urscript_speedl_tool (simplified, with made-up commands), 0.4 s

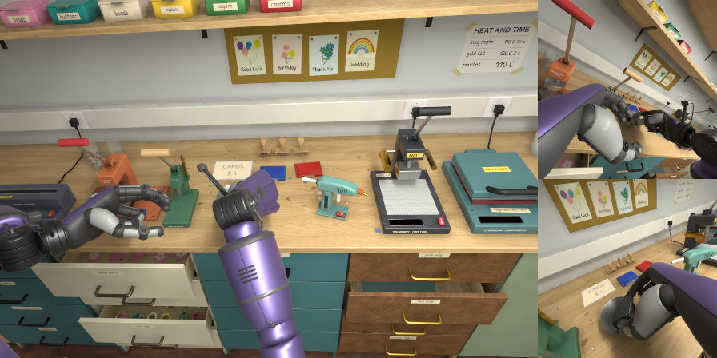R -161 823 875, -47 71 53, 78 5 63, 31, tips 17 42 217, 29 120 219, 11 79 110, -17 76 97, -39 74 88. L -361 722 695, 95 33 1, 1 0 -100, 76, tips 27 -31 217, 42 -133 219, 11 -133 219, -17 -70 116, -37 -68 104. Camera 895, -5 66 75, 100 7 0

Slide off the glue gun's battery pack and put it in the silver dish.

right: speedl(in_tool([0.001, -0.001, 0.000, 0.00, 0.00, 0.00]), a=5)
right: rq_move(203)
right: set_thumb([-0.014, -0.105, 0.026])
right: set_index([-0.008, 0.097, 0.029])
right: set_middle([0.000, 0.000, 0.000])
right: set_ring([0.003, 0.001, 0.001])
right: set_little([-0.002, 0.000, 0.001])
left: speedl(in_tool([0.000, 0.000, 0.000, 0.00, 0.00, 0.00]), a=5)
left: rq_move(140)
left: set_thumb([0.000, 0.000, 0.000])
left: set_index([0.000, 0.000, 0.000])
left: set_middle([0.000, 0.000, 0.000])
left: set_ring([0.000, 0.000, 0.000])
left: set_little([0.000, 0.000, 0.000])
